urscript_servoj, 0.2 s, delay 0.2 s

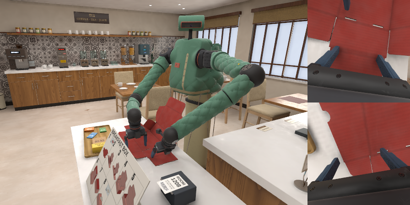R joints 49 -1 -60 72 -137 100 163, 773 213 885, -4 1 -100, -97 25 4, 110. L joints 88 57 -126 94 -51 46 -95, 693 351 868, -14 -54 -83, -97 26 0, 100. Torso joints 836. Base. Camera 1375 1090 1499, -62 -73 -29, -76 65 0
servoj([0.8494, -0.0187, -1.0520, 1.2641, -2.3912, 1.7424, 2.8362]) # right
rq_move(1) # right
servoj([1.5346, 0.9978, -2.1978, 1.6483, -0.8916, 0.8084, -1.6591]) # left
rq_move(23) # left
set_torso([0.836])
set_base([0.000, 0.000, 0.0000])

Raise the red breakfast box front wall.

servoj([0.8311, -0.0170, -1.0646, 1.2641, -2.4012, 1.7228, 2.8405]) # right
servoj([1.5247, 0.9907, -2.2074, 1.6447, -0.9057, 0.7826, -1.6486]) # left
set_torso([0.835])
